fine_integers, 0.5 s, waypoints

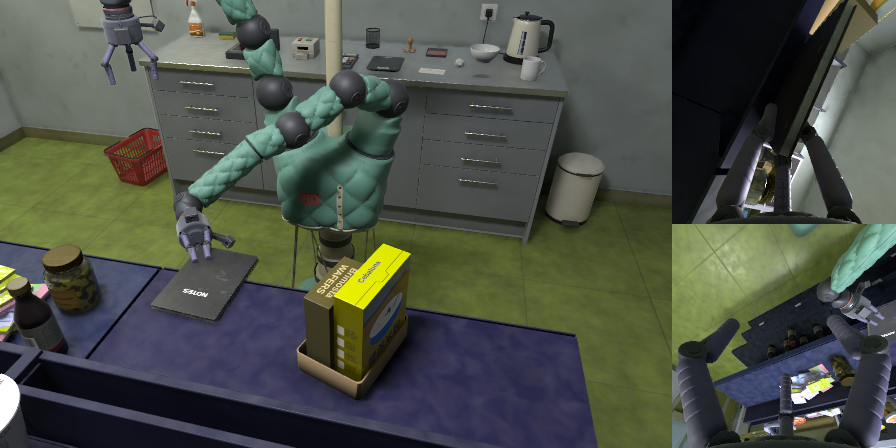R 375 -437 322, 0 0 -100, 0 100 0, 102. L 675 -187 12, 86 52 0, -45 74 50, 21. Camera 1507 288 743, -80 -15 -57, -18 98 -1
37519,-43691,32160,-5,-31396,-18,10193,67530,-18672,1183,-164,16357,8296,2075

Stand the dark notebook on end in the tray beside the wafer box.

37506,-43700,32157,3,-31408,-5,10200,67504,-17579,3880,610,16209,8255,0
